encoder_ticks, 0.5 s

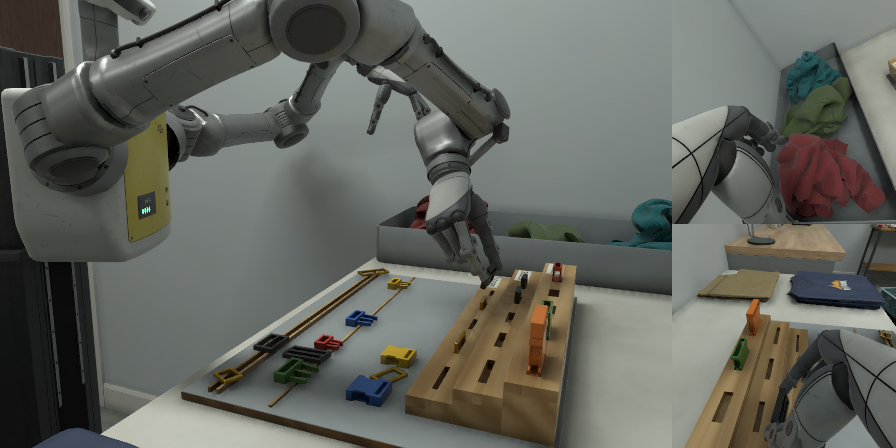R joints 111 40 -117 78 -85 93 5, 679 -227 117, 47 -20 -86, -55 -83 -10, 23, tips 14 22 134, 17 74 135, 7 48 67, -12 46 61. L joints 61 73 -22 124 75 -100 56, 591 326 294, 0 0 -100, -100 0 0, 104, tips 9 10 133, 25 -112 135, 6 -113 135, -11 -113 131. Torso joints 591. Base. Camera 490 -987 329, -3 98 -19, 100 3 0
3311,2499,712,2932,1086,3105,2105,23,14,22,134,17,74,135,7,48,67,-12,46,61,2740,2878,1793,3455,2903,906,2683,104,9,10,133,25,-112,135,6,-113,135,-11,-113,131,591,0,0,2048

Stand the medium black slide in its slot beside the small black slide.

3300,2444,641,2984,925,3062,2220,8,15,35,131,18,62,133,7,48,68,-12,46,60,2740,2879,1794,3456,2903,906,2684,104,9,10,133,25,-112,135,6,-113,135,-11,-113,131,591,0,0,2048
